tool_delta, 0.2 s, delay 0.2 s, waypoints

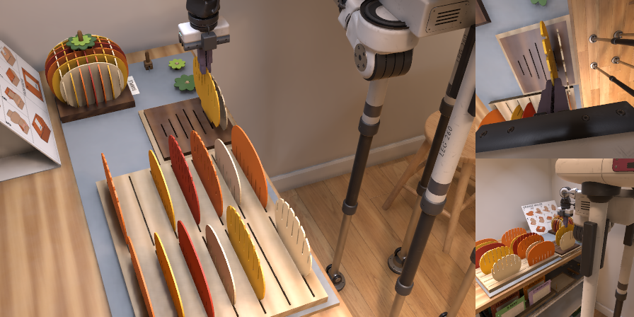R -74 817 1175, 0 100 0, 93 0 36, 2. Base. Camera 1016, 0 69 72, 100 -1 0

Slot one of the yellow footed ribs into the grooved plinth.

R499501505500500499498 B500500500
